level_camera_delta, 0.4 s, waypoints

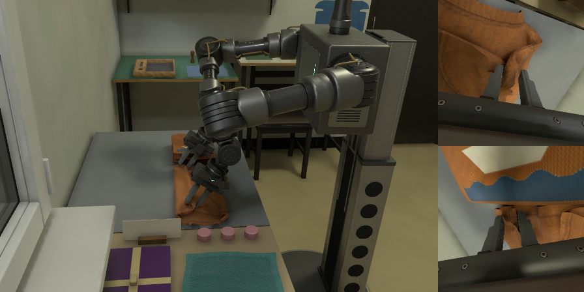R -108 741 1388, -55 83 -6, 82 56 10, 23. L -61 731 1114, -52 85 -6, -84 -53 -10, 27. Base. Camera 770, 1 43 90, 100 -3 0

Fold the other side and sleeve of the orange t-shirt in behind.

R532456500502501476500 L523460510502500477500 B500500500
